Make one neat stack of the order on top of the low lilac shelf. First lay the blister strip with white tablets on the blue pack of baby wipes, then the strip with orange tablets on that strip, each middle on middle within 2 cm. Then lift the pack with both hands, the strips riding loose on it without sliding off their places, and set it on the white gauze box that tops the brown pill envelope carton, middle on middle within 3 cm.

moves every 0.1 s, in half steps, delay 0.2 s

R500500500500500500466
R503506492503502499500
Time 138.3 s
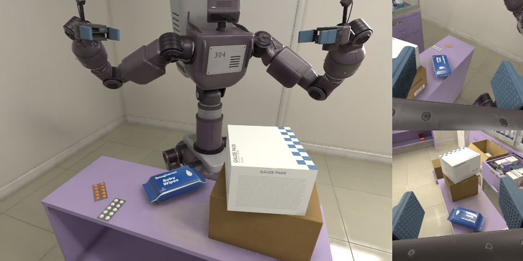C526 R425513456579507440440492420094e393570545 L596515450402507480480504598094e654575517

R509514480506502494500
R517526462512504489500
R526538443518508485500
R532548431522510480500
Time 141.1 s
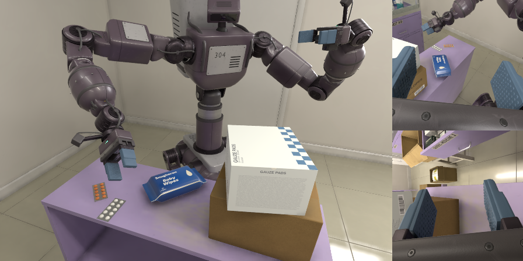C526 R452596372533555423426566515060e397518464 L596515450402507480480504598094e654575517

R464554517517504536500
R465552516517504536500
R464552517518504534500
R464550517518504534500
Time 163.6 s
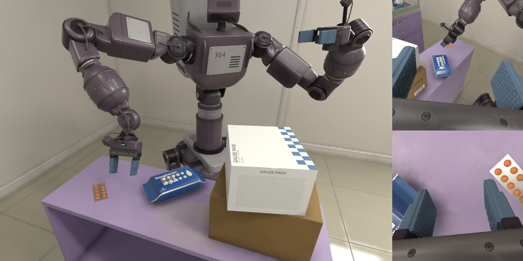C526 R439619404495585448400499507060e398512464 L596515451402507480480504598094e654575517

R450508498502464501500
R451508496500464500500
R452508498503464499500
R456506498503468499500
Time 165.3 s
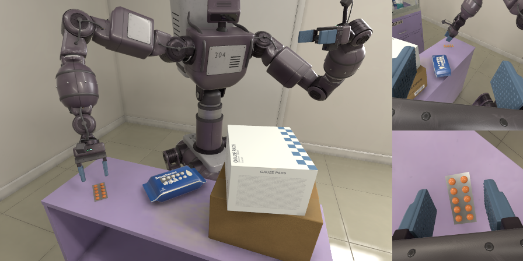C526 R418623403522587455410500456060e397509467 L596515451402507480480504598094e654575517

R498562506
R500554506500500500500
R499538502
R500526500
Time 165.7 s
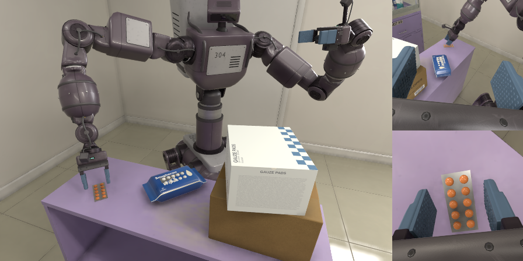C526 R418635404521587456411499455060e395520467 L596515451402507480480504598094e654575517

R500520500
R500512500
hold
hold
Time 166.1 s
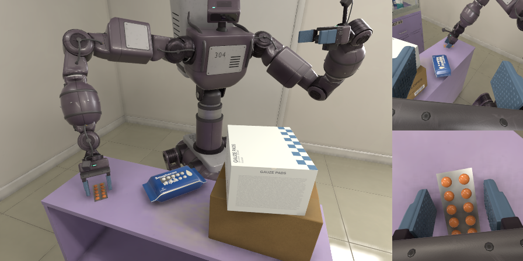C526 R418639404522587456411499455060e395524467 L596514451402507480480504598094e654575517

hold
R500510500499500502497
hold
R500510500499500502497
hold
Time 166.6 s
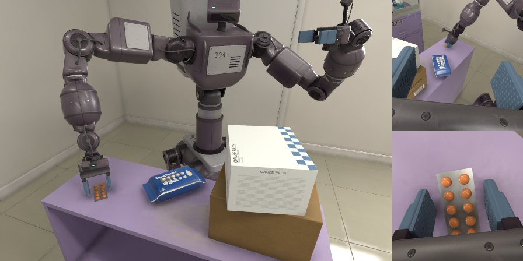C526 R418639404522587456411500455060e395524466 L596515451402507480480504598094e654575517

R497510497499500502497
hold
R495508496499500504497
hold
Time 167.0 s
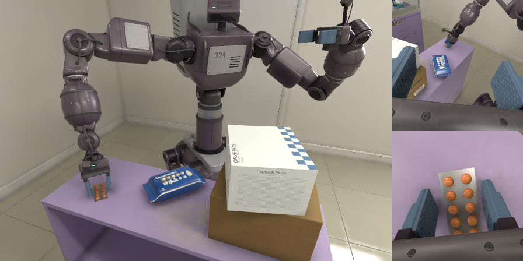C526 R418639404523587456411501455055e395524466 L596515451402507480480504598094e654575517

R495508496499500504497
hold
R493508496499500504497
hold
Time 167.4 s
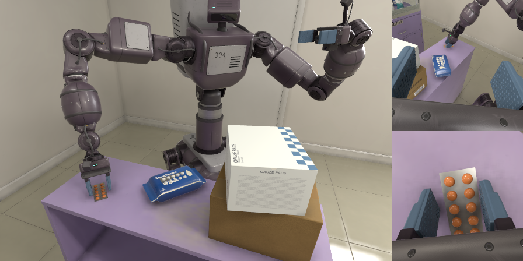C526 R419639404523587457411501455051e395523466 L596515451402507480480504598094e654575517

R493508496497500503497
hold
R491508495499500504497
hold
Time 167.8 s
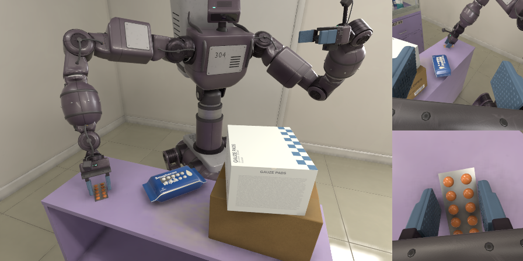C526 R419639404523587456411501455048e395524466 L596515451402507480480504598094e654575517

R491508495499500504497
hold
R493508496497500503497
hold
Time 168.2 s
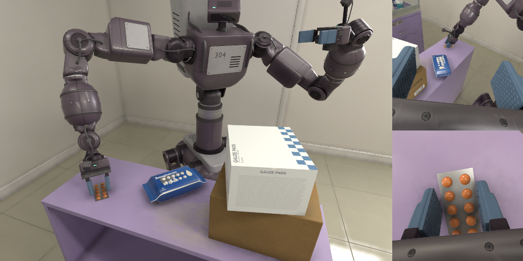C526 R419639404523587457411501455045e395523466 L596515451402507480480504598094e654575517

R496510499499500502497
R496510499499502502497
R496506499499502502497
R496496499499500502497
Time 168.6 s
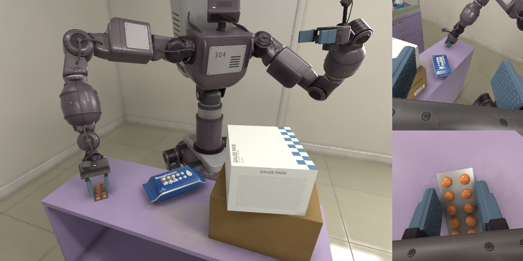C526 R418639404523587456411501455044e395524466 L596515451402507480480504598094e654575517

R499480497499500502497
R501454498499500502497
R502432501499500502497
R502416501499500502497
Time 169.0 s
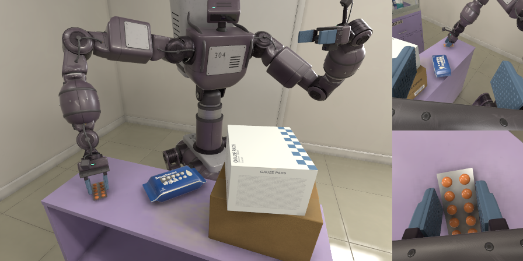C526 R418632404522587456411500455043e395519466 L596515451402507480480504598094e654575516

R504406499500496500497
R520408503500488500497
R537424504500476500497
R547460504502468501497
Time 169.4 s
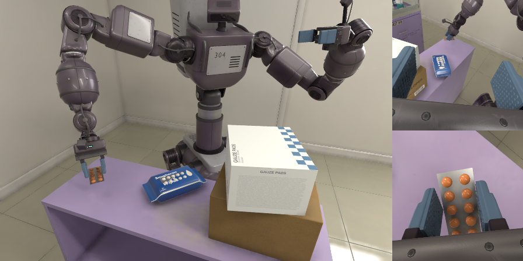C526 R420615404523587456412499452043e399501469 L596515451402507480480504598094e654575517

R552492503503464499497
R556506504503464499497
R556506504501464498497
R555506506500462500497
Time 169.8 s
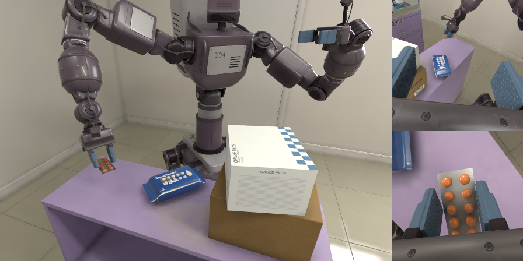C526 R431610405533587464427500431043e401497468 L595515450402507480480504598094e654575517

R556508504500462500497
R554508504500464500497
R553506506500464500497
R553504506503462499497e483546500
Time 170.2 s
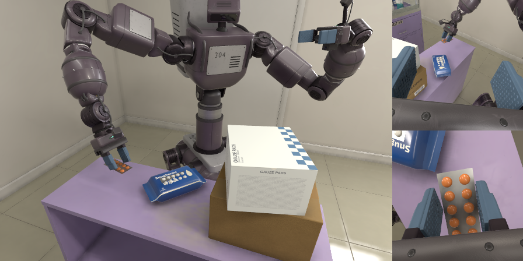C526 R442611406542587475449499414043e399504467 L596515450402507480480504598094e654575517

R553506506503462499500
R556506504500462500500
R553506506500464500500
R553506506500464500500
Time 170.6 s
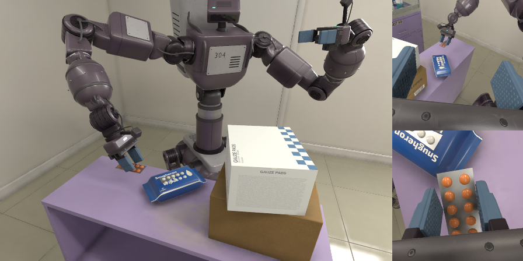C526 R454613407547587488475500403043e396514467 L596515450402507480480504598094e654575516

R551508507500464500500
R551506507501464498500
R551504505503464499500
R551506505502462501500
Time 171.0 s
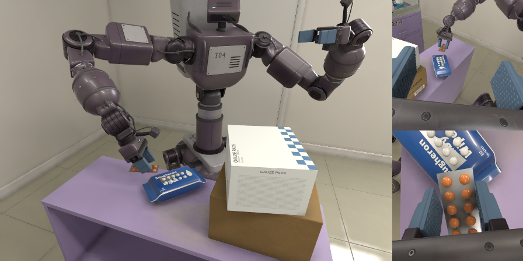C526 R466614408549587502503500400043e396527464 L596515450402507480480504598094e654575516

R551506505500462500500
R551506507500464500500
R551506507500464500500
R547504505500466500500e530538468
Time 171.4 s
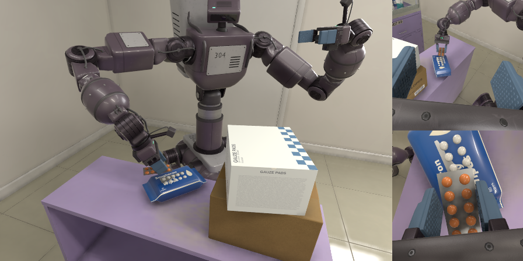C526 R477615409547587516531501405043e400539459 L596515451402507480480504598094e654575516

R541504504502472501500
R531502502500478500500
R520504503500486500497
R508502501500492500497
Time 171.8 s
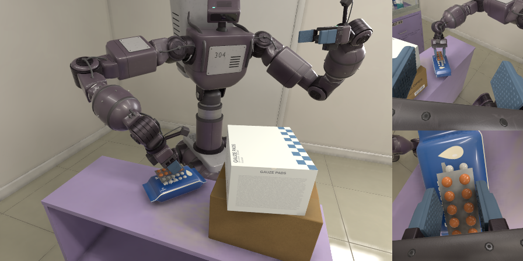C526 R486616410542587526551501414043e405546453 L596515451402507480480504598094e654575517

R502500501500498500497
R500500500500500500497
R500500500500500500497
R500500500500500500497
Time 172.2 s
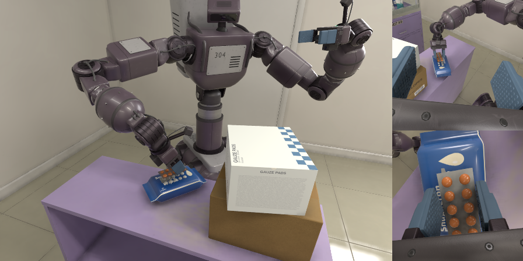C526 R487616410541587527554501416043e406547452 L596515451402507480480504598094e654575517

R500500500500500500497
R500500500500500500497
R500500500500500500497
R500500500500500500497
R500502500500500500497
R499514502500500500497
R501526503
R501532503
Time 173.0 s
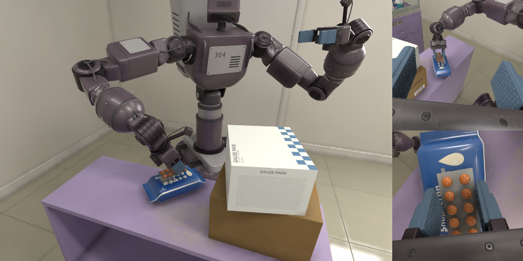C526 R487617411541587527554501416043e406548452 L596515451402507480480504598094e654575517

R502530501
R500526500500500500497
R500520500500500500497
R500510500
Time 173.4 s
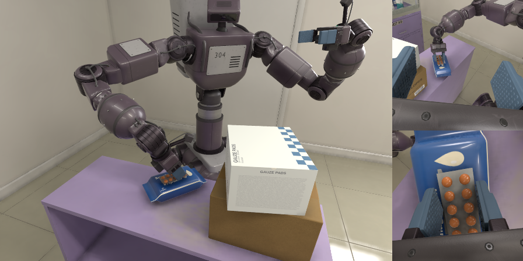C526 R487623411541587527554501416043e407552452 L596515451402507480480504598094e654575517

hold
hold
hold
R500502500500500500517 L491514497501500496460
R500500500 L477530492503498491460
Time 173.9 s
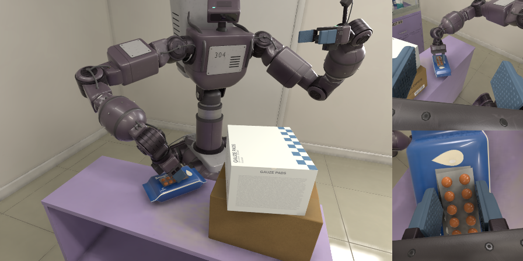C526 R487624411541587527554501416043e408552452 L596515451402507480480504598094e654575517

R500488500 L462550487505496485460
R500472500 L450564485508494482463
R498454499 L443578482510494478500
R491442495 L439586481511494474500
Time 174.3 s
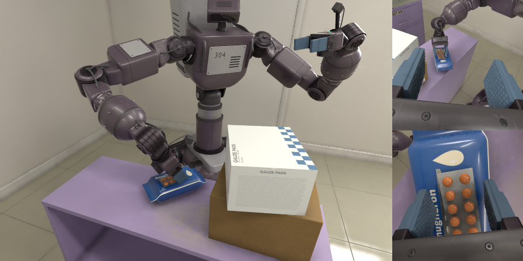C526 R487622411541587527554501416060e407551452 L588525448404517478478502597060e654576517

R465438479496502505500 L435590480511492474500
R438444466494504511500 L435590480509492474500
R418462457494506513500 L434588482509494474500
R409488452493506514500 L435588480511494474500e477504473
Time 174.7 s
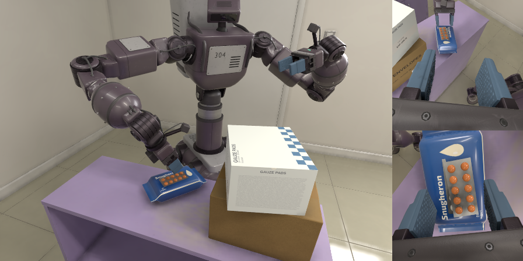C526 R480609407538589524552501415060e404540454 L574544444411537475473499596052e652577515

R411520452491504514500 L435590480511492474500e472506469
R418548457492504512500 L437588480511492474500e471504469
R429564465494504511500 L439586481509492474500
R444566472495504509500 L437588480510494472500
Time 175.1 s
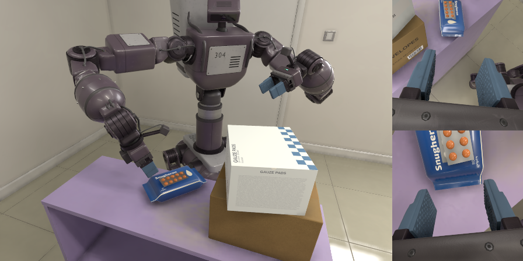C526 R461612397530594518549501413060e402536456 L560564440421556475468497595052e647578509

R462554481496502507500 L437590480512494472500
R477536488496500505500 L437586480511492474500
R489518494 L437586480511492474500
R496506499 L438586483511492474500
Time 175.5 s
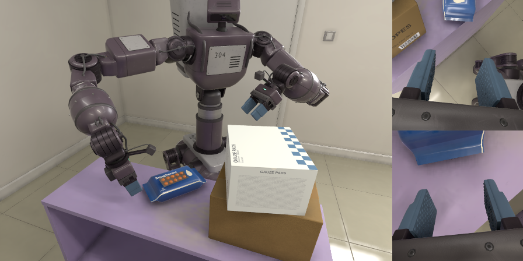C526 R452624392525596515548501412060e403543455 L546583436435573477463497593052e637578501

L436588482509494474500
L438588483509494474500
L438586483511492474500
L438584483511492474500e414508468
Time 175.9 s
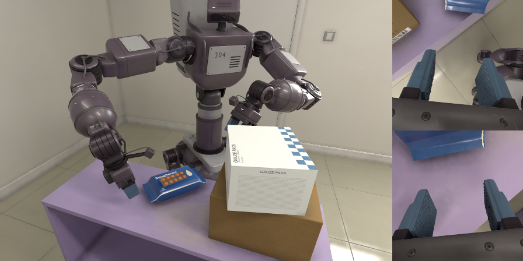C526 R451624392525596514548501412060e403543455 L532602432452586480458498591052e623578492

L443578482508494475500
L448570484507494479500
L462552489505496485500
L474534495504498489500
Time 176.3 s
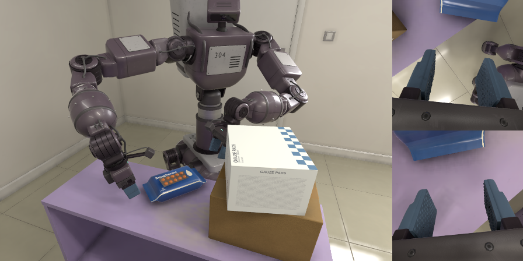C526 R451624392525596514548501412060e403543455 L520620429469594485454499589052e605579485

L488516498502498494500
L496506499
hold
hold
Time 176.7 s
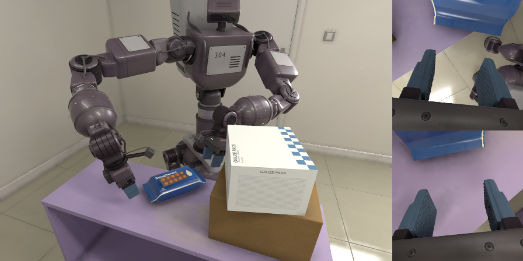C526 R451624392525596514548501412060e403543455 L516624428475596486452500588052e599579484

hold
Le504488493
Le509474486
Le510468482
R501508503500500500492 L499506502e506478487
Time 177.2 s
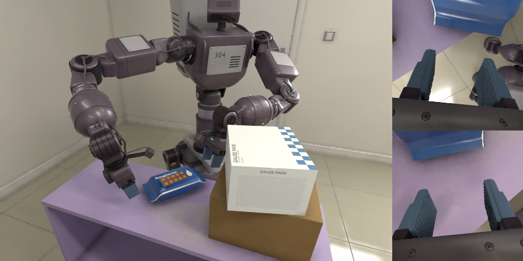C526 R451624392525596514548501412060e403543455 L516624428475596486452500588052e600576483

R502522505 L497520501
R504536508 L497534503
R506546508 L494546504
R508550509 L495550502
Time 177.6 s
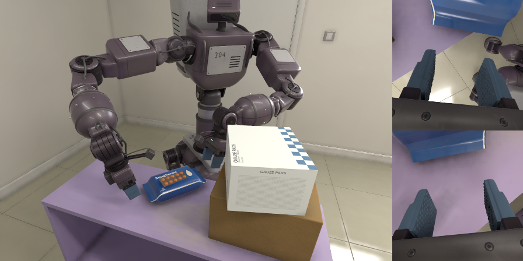C526 R452628393525596514548501412057e403546455 L516627428474596486452500588052e600575482

R508548507 L492548499
R510538508 L491538497
R510524508 L489524494
R513510506 L488510492
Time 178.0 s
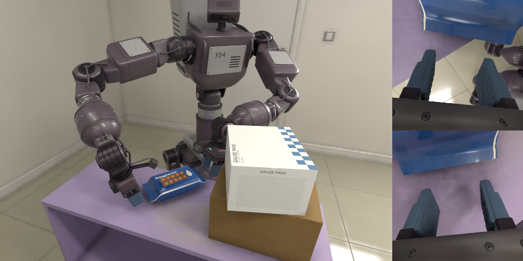C526 R454638395525596514548501412052e405552455 L514637429474596486452500588052e596579484

R514504507 L486504493
R514502507 L486502493
R516502510 L486500493e484490492
R514502509 L489498494e488486492
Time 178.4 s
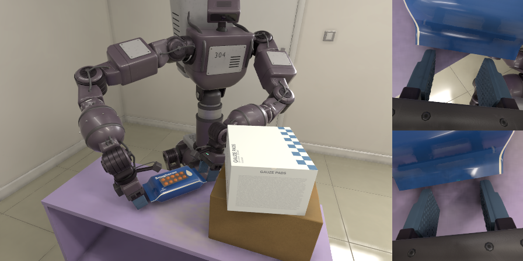C526 R456640396525596514547500412052e406553455 L512640427474596486452500588052e592579483

L495498496e493492496
Le494498498
hold
hold
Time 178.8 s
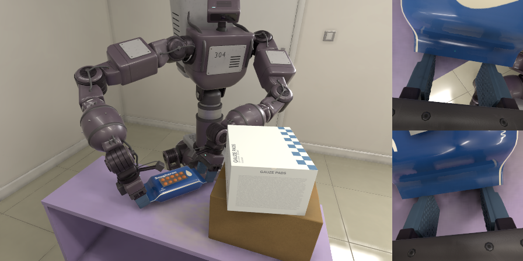C526 R457640397524596514548500412052e406553455 L511640426475596486453500588052e591577482

R507496504 L492492497
R507490504 L492486497
R509482503 L494478498
R509480503 L494478500
R509486503 L492484499
hold
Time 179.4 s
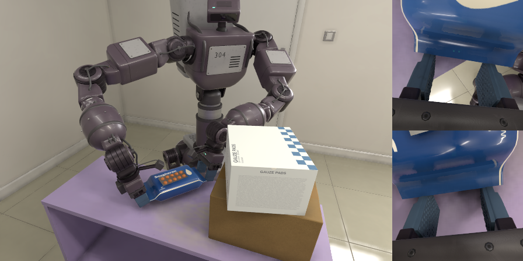C526 R457637397524596514548501412052e405551455 L511637426475596486453500588052e592576482

R508498503
hold
L492494497
R508490503 L492488497
R508480503 L492478499
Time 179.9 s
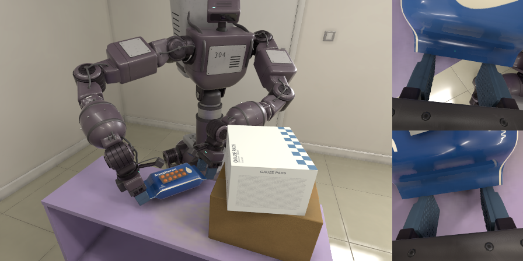C526 R457636397524596514548501412052e405551455 L511636426475596486453500588052e592575481

R509468503 L492468499
R509460503 L492458499
R509448503 L492444499
R509436503 L492434499
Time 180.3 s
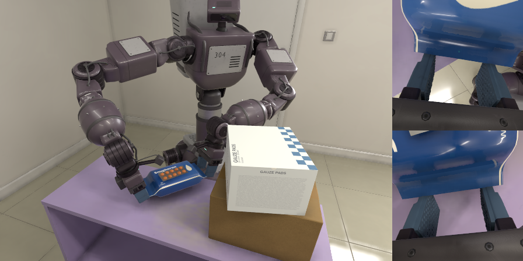C526 R457632397524596514548501412052e404547455 L511632426475596486452500588052e593573480

R511424504 L492422499
R512414502 L492412499
R510410501 L492408499
R512408502 L491408501
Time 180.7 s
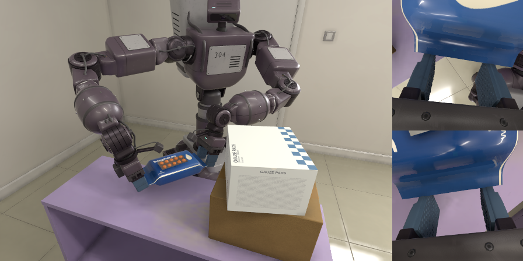C526 R457618397524596514548501412052e401536456 L511618426475596486452500588052e596566477

R512408502 L491408501
R512408502 L489408501499500502500
R512408502 L489408501e496462486
R512408502501500498500 L489408501
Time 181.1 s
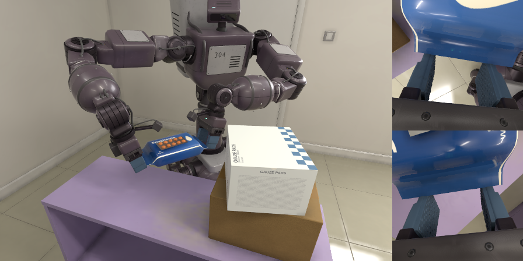C526 R458599396524596514548501413053e400524458 L511599426476596486452500588052e598556473

R514410503 L492408499499500504500
R517408500 L494406498
R525410494 L503410492
R534416486501502496500 L512416485499500502500
